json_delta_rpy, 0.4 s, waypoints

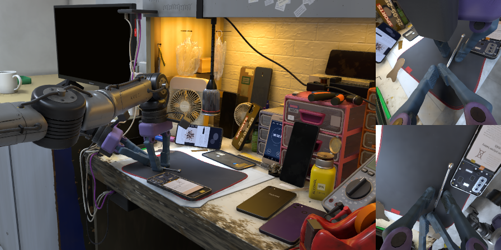R 689 -103 20, 8 -9 -99, -96 -27 -5, 17. L 680 -46 21, 67 -53 -53, -62 -78 0, 0. Camera 111 -882 386, 63 73 -26, 76 -65 2

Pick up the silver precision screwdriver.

{"right": {"position": {"x": -3.3, "y": -0.9, "z": -0.5}, "rotation": {"roll": 0.0, "pitch": 0.0, "yaw": -1.3}}, "left": {"position": {"x": 0.0, "y": -0.1, "z": -3.7}, "rotation": {"roll": 0.2, "pitch": 0.2, "yaw": 0.0}}}
